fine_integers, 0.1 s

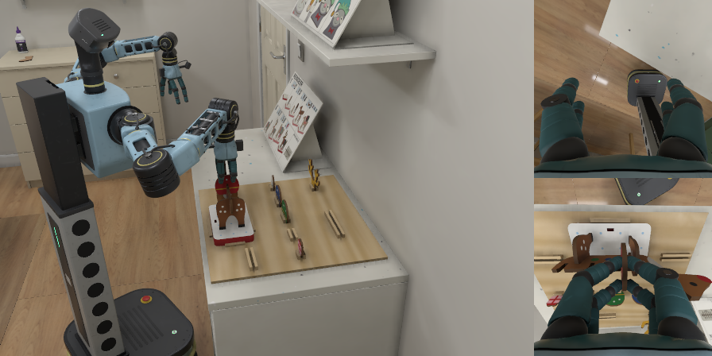R 271 -371 167, 1 5 -100, 45 89 5, 0, tips 19 -6 130, 19 10 131, -19 9 130, -19 -6 130. L 459 278 218, 0 0 -100, 0 -100 0, 112, tips 19 66 131, 19 -66 131, -19 -66 131, -19 66 131. Base. Camera -449 -1502 878, 54 70 -47, 78 -62 -2
27147,-37081,16663,7340,30519,856,0,1869,-569,13037,1857,962,13095,-1857,916,12995,-1857,-631,12988,45890,27803,21820,31416,20,-36,11170,1857,6611,13104,1857,-6610,13103,-1857,-6610,13103,-1857,6615,13101,0,0,0

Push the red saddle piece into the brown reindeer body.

27184,-37040,15514,7337,30501,865,0,1866,1882,11500,1857,-2667,10510,-1857,-2423,10594,-1857,2617,10560,45901,27806,21814,31411,21,-43,11170,1857,6611,13104,1857,-6610,13103,-1857,-6610,13103,-1857,6615,13101,-15,-7,0
